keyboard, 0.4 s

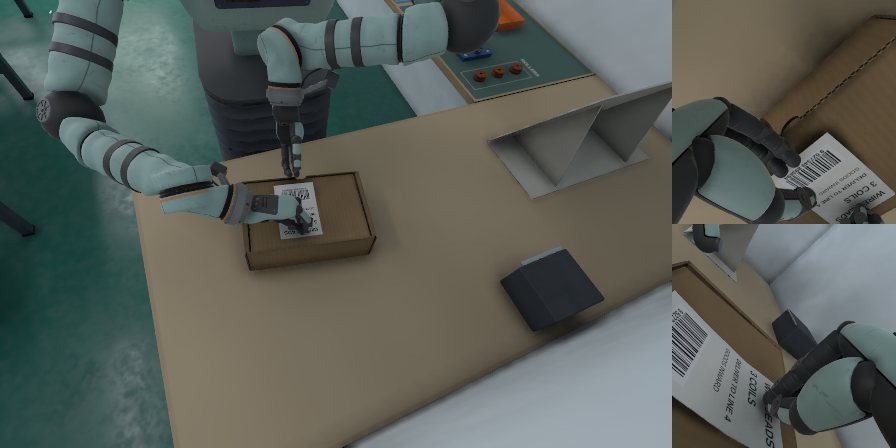R -8 539 302, 43 90 0, 90 -43 2, 0, tips 10 39 102, 15 42 105, 4 42 105. L -23 510 410, 19 33 -93, 20 -94 -29, 19, tips 13 -24 104, 17 -54 105, 3 -56 106. Base. Camera 628, 9 86 50, 99 -10 0

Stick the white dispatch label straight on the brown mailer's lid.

R> a4 f1 w24 L> d48 r23 w19 i8 q18 j15 x1 middle 0 1 0
